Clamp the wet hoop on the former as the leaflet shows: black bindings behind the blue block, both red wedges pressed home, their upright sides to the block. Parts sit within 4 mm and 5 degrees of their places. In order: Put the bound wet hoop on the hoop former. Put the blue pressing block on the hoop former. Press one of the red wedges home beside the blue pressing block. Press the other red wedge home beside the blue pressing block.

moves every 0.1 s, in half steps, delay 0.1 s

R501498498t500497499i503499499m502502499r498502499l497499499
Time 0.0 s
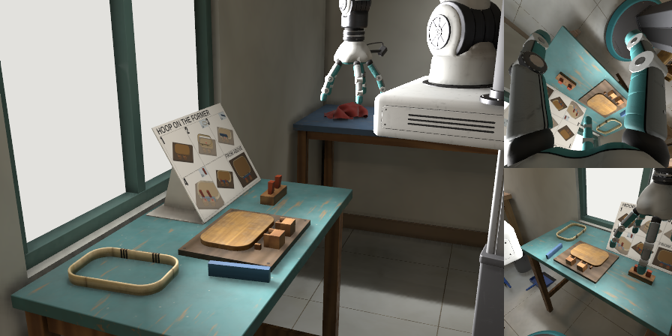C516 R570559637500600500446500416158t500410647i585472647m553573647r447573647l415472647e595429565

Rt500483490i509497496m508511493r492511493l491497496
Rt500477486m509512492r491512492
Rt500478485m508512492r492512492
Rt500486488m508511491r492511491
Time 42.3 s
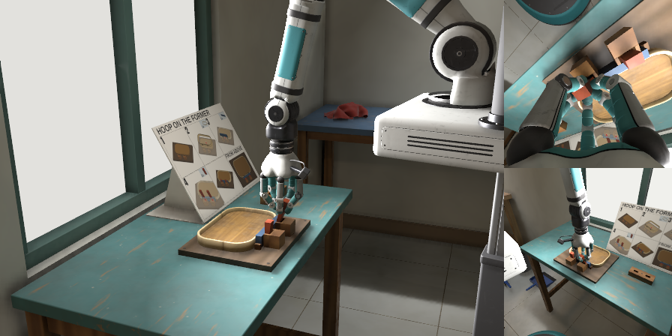C516 R517622576500600501408499539004t500484648i514500645m505505640r495504641l483498645e546463562

R502534501m484482481r517481479
Rt500532478i467504474m486484484r515482482l532506476
R507500499t500532477i466504473m485483482r516481480l533506474
R505488498t500534476i465504471m485481481r517480479l535506473
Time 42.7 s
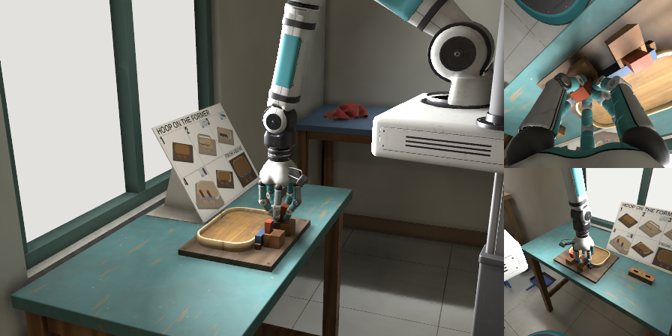C516 R516627577500600500408500539003t500483648i514503644m505504639r495503640l484498644e544467563

R505482498
R504484500t500532478i467503474m486483484r516482481l532506476
Rt500526483i473501482m490489490r512487488l526504483
hold
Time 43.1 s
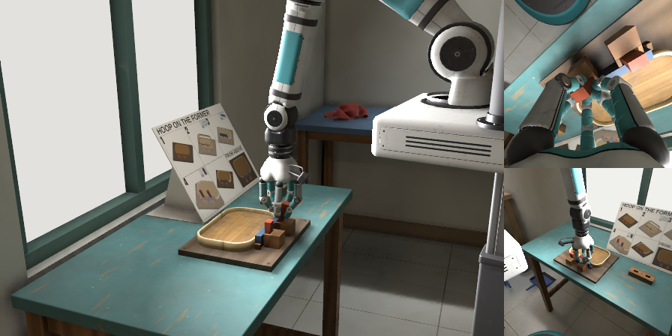C516 R516624577500600501408500539003t500483649i514503644m504504639r495503640l484499645e545465562

hold
R504490502
R504484500
R504492500
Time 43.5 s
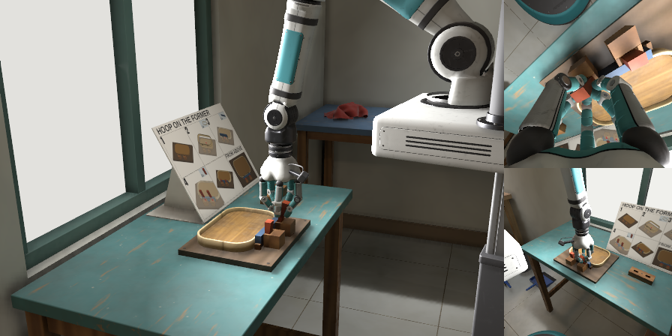C516 R517624577500600500408500539003t500483649i515502645m504504640r495503641l483498645e546464562

R502506501
R499514502
R500518500
R503522499
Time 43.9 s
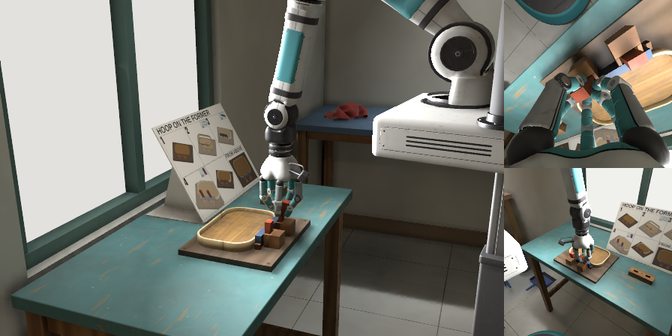C516 R516624577500600500408500539003t500483649i515502645m504504640r495503641l483498645e545465562

R504522500
R507516499t500529481i470503478m489485486r515484484l530505478
R506512501t500531479i467503474m487483483r516481480l533505475
R507498499t500534476i464504471m485480480r518479477l535506472
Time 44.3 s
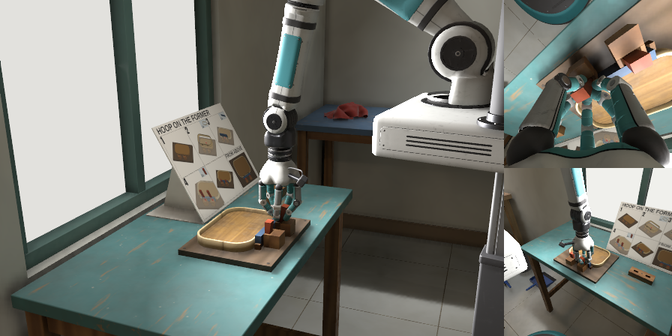C516 R516627577500600501408499539004t500483648i514503645m504505640r495504641l483499645e544467563

R507484499
R507482499
Rt500532478i467503474m487482482r517481480l533505475
Rt500526484i473501482m491488489r513486487l526504483
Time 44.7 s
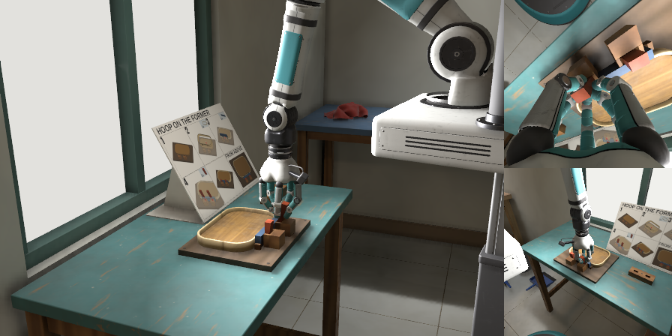C516 R516625577500600500408500539003t500483649i514503645m504504640r495504641l484499645e545465562

R502498501
hold
hold
R503490499
R504484500
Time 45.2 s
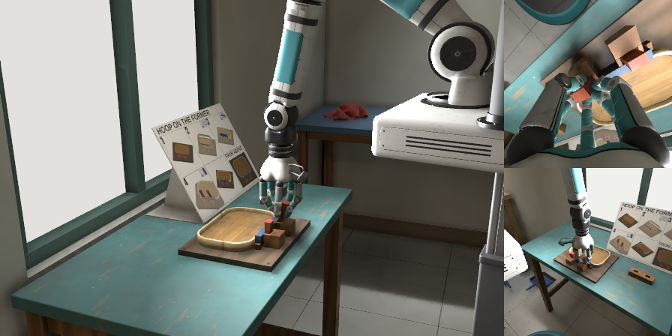C516 R517624577500600500408500539004t500483649i514503645m504504640r494504641l483499645e545465562

R504492502
R502506501
R499514502
R500518500
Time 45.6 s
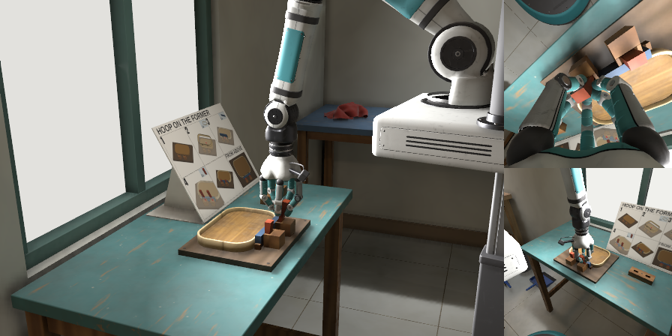C516 R517624577500600500408500539004t500483649i514503645m504505640r494504641l483499645e546464562

R502526501
R504530500t500528482i471502480m490486488r514485485l528504481
R507522499t500530480i468503476m488483484r516482482l531505477
R507520499t500532477i465503472m486481481r518479478l534506473
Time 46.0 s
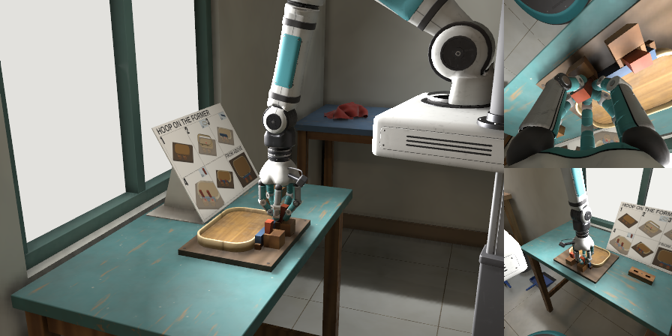C516 R516627577500600500408500539004t500483648i514503645m504505640r494504641l483499645e544467563

R507502499t500533476i464504470m485479479r518478476l535506471
R507484499
R508482497
R507486499t500532478i467503474m487482482r517480479l533506475
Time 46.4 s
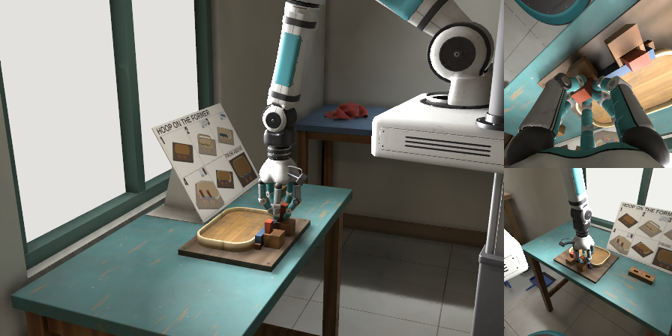C516 R516625577500600500408500539004t500483648i514503645m504505640r494504641l484499645e545466563

Rt500526484i473501482m491487489r513486487l526504483
hold
hold
Rl526504482
hold
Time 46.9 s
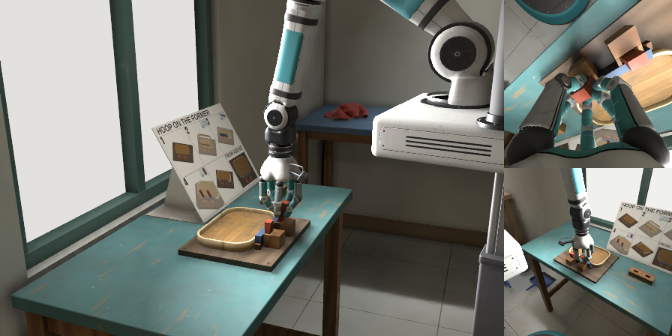C516 R516624577500600501408499539004t500483649i514503645m504505640r494504642l483499645e545465562

hold
R504498500
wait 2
R500500500497500492500t500530480i468503476m488483484r516481481l531505477
R496500503494500484500t500533477i465504472m486481480r518479477l534506473
R494504504494502480500t500534475i464504470m485480478r518478475l535506471
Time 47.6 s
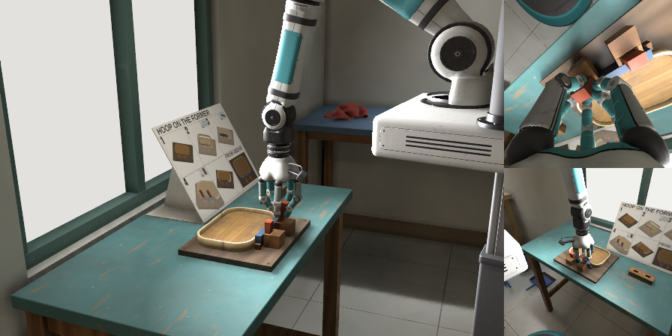C516 R516624577503600499408503539004t500483649i514503645m504505640r494504642l484499645e545465562

R494506504493502481500t500532478i467503474m487482482r517480479l533506475
R496508503495500487500t500526484i473501482m491487489r513485487l526504483
R499508502497500492500
R499506502
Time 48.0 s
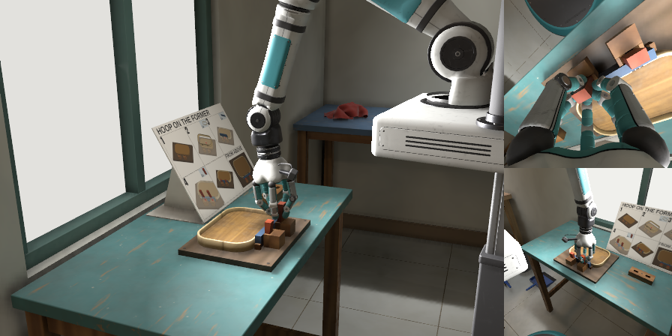C516 R515626577515599495409516540005t500483649i514503645m504505640r494505642l484499645e542469563

R502504501t500527483r514485485
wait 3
R502498501t500514493i485501492m495493495r507492494l514502493
R502496501t500501500i499500500m500499500r500499500l501500500
R503494499t500499500i501500500m500501500r500501500l499500500
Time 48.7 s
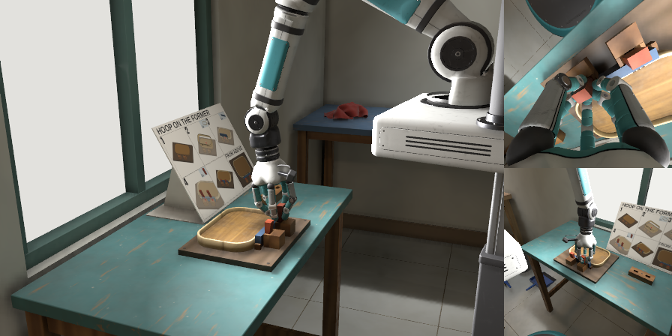C516 R515627577516599495410516540005t500483649i515503645m504505641r494505642l484499645e541471563

R504492500501500503500r500501499
R507488499503500508500t500500499i500499499m500501499r501501499
R510486498505500513500t500500499m501501499r501501499l499499499
R510486498506498516500t500496499i503498499m503504500r499504500l496498499
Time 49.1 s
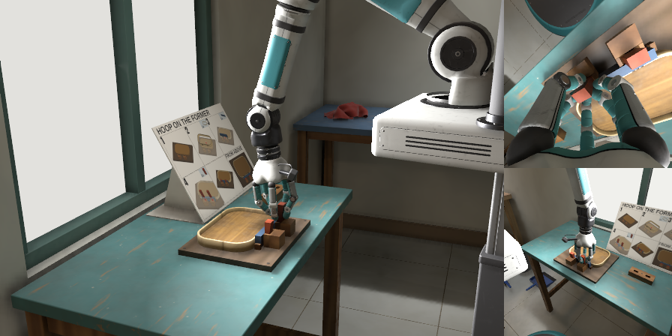C516 R515625577513599496409514540009t500480649i518503646m505506641r492506643l482499646e542469563

R510490498506498516500t500492498i506495500m507510503r495510502l491494500
R509492500504500515500t500490498i509494500m510514505r493514503l489493501
R507494499502500510500t500494499i507492501m509512505l492494502
R504496500502500505500t500498499i504493501r496508502l496497501
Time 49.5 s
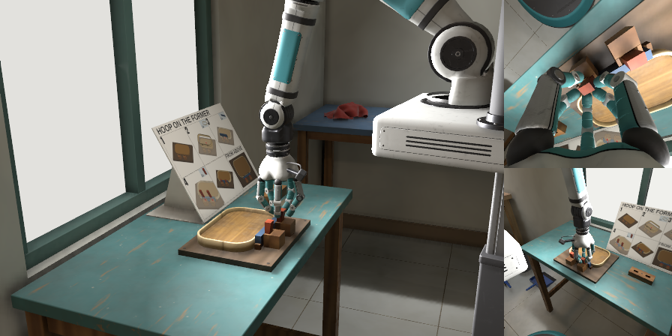C516 R517623577502600500408502539026t500473647i523499646m511515643r488514644l475494645e545464562

Rt500501500l500499501
Rl502500500
hold
Rt500502500i499500500m499500501r500500501
R503502499t500505499i495501500m497497500r502497500l504501500
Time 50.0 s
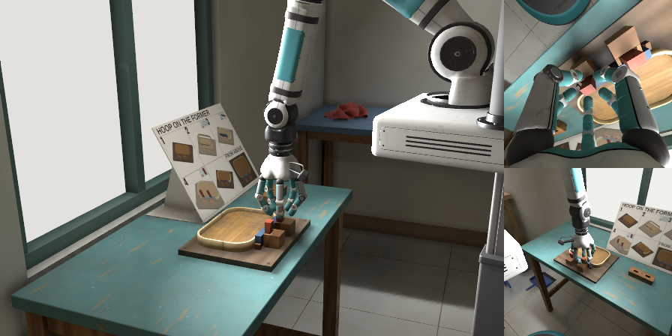C516 R517623577500600501408500539039t500472647i526492646m516522646r484522646l473491646e546464562

R503506499t500506500l504501500
Rt500505500i495501500m497496500r503496500l504501500
Rt500504500i495501500m497496500r502496500l505502500
Rt500505500i495502500m498496500r502496500
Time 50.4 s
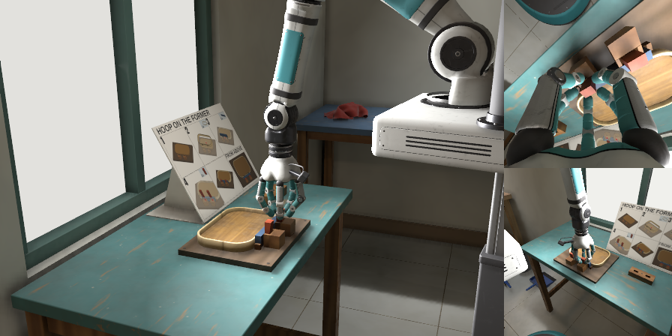C516 R517624576500600501408500539030t500478647i522493647m514519646r486519646l476492646e545465562

Rt500505500i495502500m497496500r503496500l505502500
Rt500505500i495502500m497496500r503496500l505501500
Rt500505500i495502500m497496500r503496500l505501500
Rt500505500i499500500m497495500r503496500l500500499
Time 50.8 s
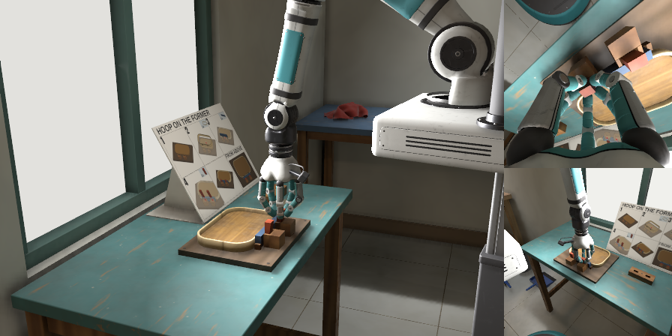C516 R517624576500600501408500539020t500483647i517495647m511515647r489515647l481494647e545464562

Rt500503500m500499500r501500500l500500499
Rt500510494i483505490m491487491r509487491l517506491
Rt500520486i469510478m483475478r517476479l531510480
R503500499t500527479i461512467m478468467r521469469l539512469
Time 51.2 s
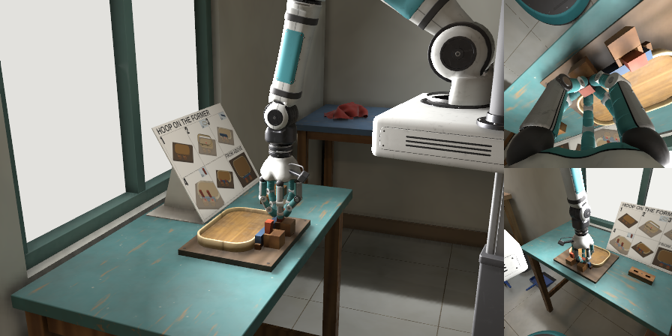C516 R517624576500600501408500539014t500486647i516495647m509513647r491513647l482494646e545464562

R502504501m481470469r518470471
R502510501i463511468m482470471r517471473l537510470
R502512501r516471473
R504516500
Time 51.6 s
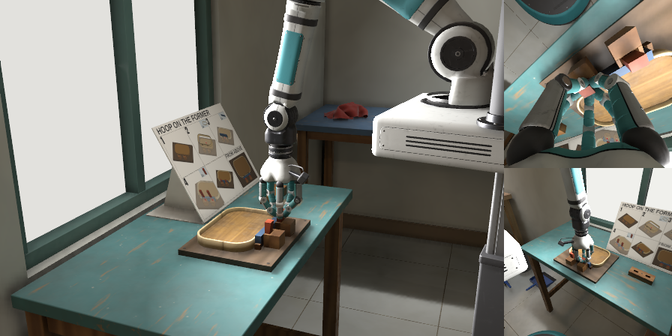C516 R517625576500600501408500539010t500488646i514496646m506512645r494512645l483495646e545465562

R504516500
R504516500t500525481m481470471r518471472l537510470
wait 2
R504504500
R504494500
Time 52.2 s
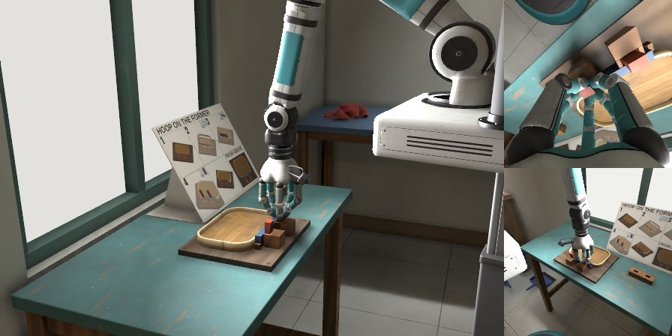C516 R517625576500600501408500539009t500488645i514497646m506512645r494512644l483496646e545466562

R504492500
R504492500
hold
hold
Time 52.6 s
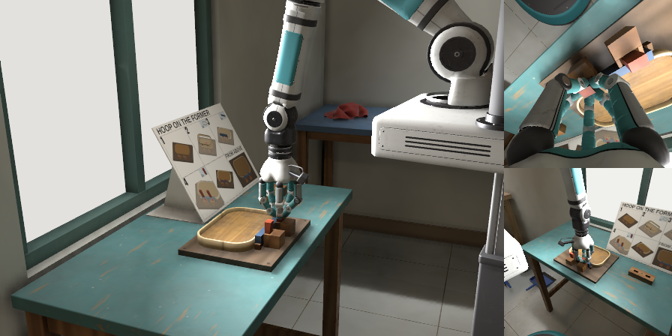C516 R517625576500600501408500539010t500488645i514497646m506512645r494512645l483496646e545465562

R504494500t500513491i479506486m489483487r510484487l521506487
R504498500t500499500i499500500m500499500r500499500l501500500
Ri501500500m501500500r500501500l499500500
R504494500
R504476500t500500499i500500499m500500499r500500499l500500499
R502450501t500499499l500499499
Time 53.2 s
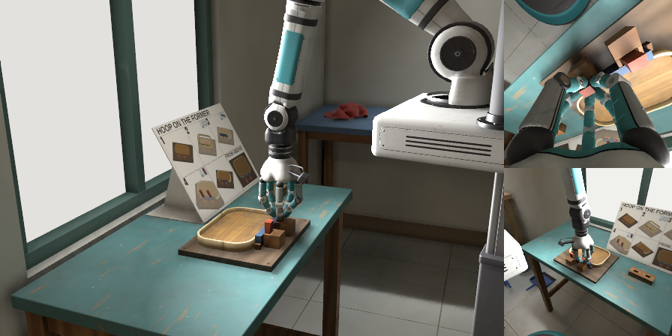C516 R517624576500600501408500539015t500486646i517496647m507514646r493515646l481496647e545465562

R499422502t500495499i504498499m502502498r497502499l496498499
R496408505t500490501i508496500m506506500r493506500l492496500
R488404508t500487502i511495501m508509501r491509502l490495501
R480408510t500487502i511495501m509510502r490511502l489495501
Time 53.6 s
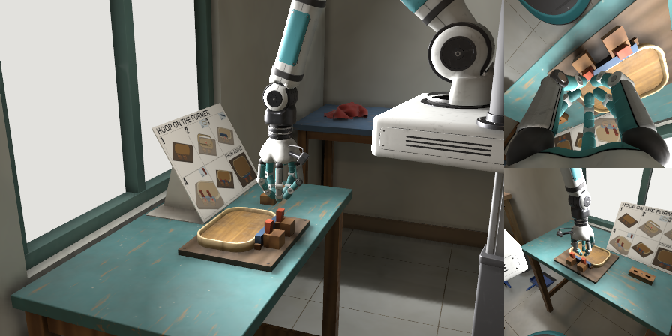C516 R516610577500600501408499539021t500481645i520495646m509516645r491516645l478494645e554454557

R478424510t500488501i511496500m509510501r491511501l488496501
R482444509t500488500i511496500m508510500r492510500l488496500
R490470507t500488500i512496500m508510500r492510500l488496500
Rt500488500i512496500m508510500r492510500l489496500
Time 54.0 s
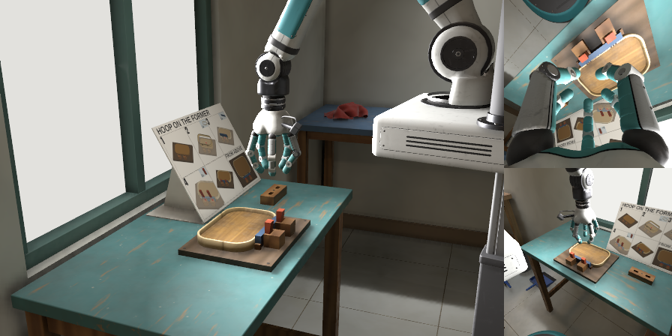C516 R512594578500600501408500539053t500465647i532490646m520527646r480528646l465489647e563447553

R502498501t500489500i512496500m508510500r493510500l489496500
Rt500489500i512496500m507510500r493510500l489496500
Rt500489500i511496500m507510500r493510500l488496500
Rt500491500i509497500m505508500
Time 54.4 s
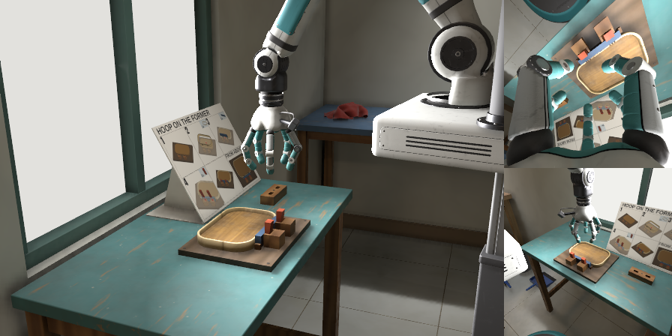C516 R511593579500600501408500539082t500451647i546485647m529539646r471540646l452484647e563446553

Rl496499500
Rm502502500
hold
hold
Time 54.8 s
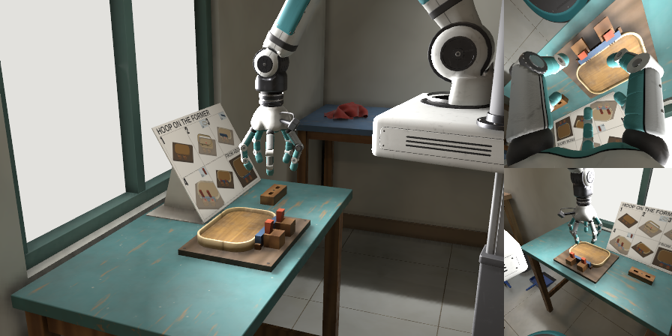C516 R511593579500600501408500539099t500442647i555482647m533547647r466547646l444482647e563446553

hold
hold
hold
hold
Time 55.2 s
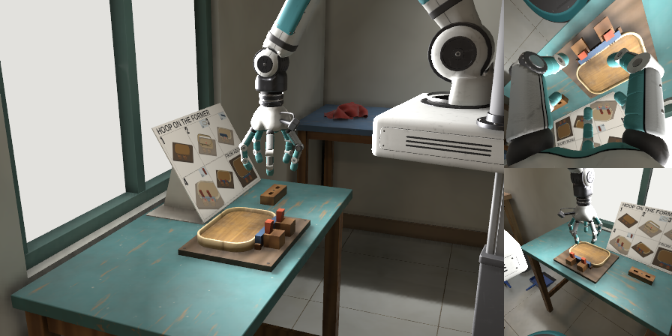C516 R511593579500600501408500539100t500442647i555482647m534546647r466547646l444482647e563446553

hold
hold
hold
hold
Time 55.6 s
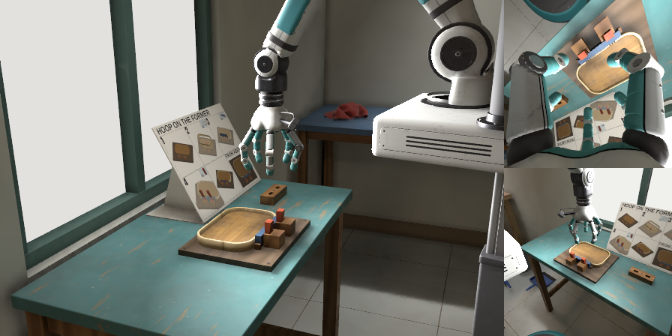C516 R511593579500600501408500539100t500442647i555482647m534546647r466547646l444482647e563446553

done
